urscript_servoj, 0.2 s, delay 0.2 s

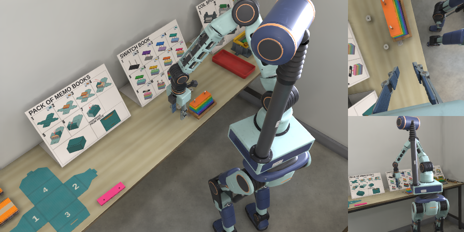R joints -15 32 39 122 -45 39 -23, 337 283 113, 13 -6 -99, -93 -34 -10, 47. Torso joints 384. Base. Camera -588 758 1292, 59 -29 -76, -45 -89 -1
servoj([-0.2652, 0.5512, 0.6726, 2.1274, -0.7906, 0.6838, -0.4071])
rq_move(168)
set_torso([0.384])
set_base([0.000, 0.000, 0.0000])

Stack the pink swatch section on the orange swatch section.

servoj([-0.4014, 0.6300, 0.7142, 2.0454, -0.7513, 0.5745, -0.2838])
